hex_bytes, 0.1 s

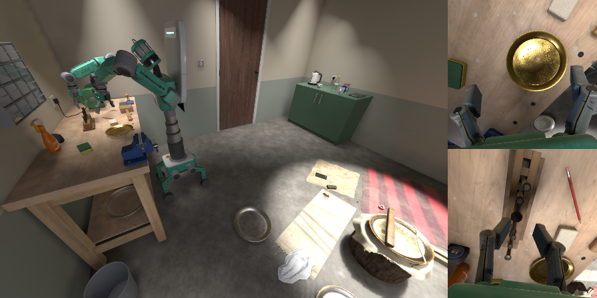R -1140 478 1279, 0 100 0, 83 0 56, 36. L -847 445 1126, -21 98 4, 23 0 97, 116. Base. Camera 1515, 1 57 82, 100 -1 0

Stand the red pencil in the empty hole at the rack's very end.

8498F28037F67FE74BC8E7F97FE7FE80080080000E800800800
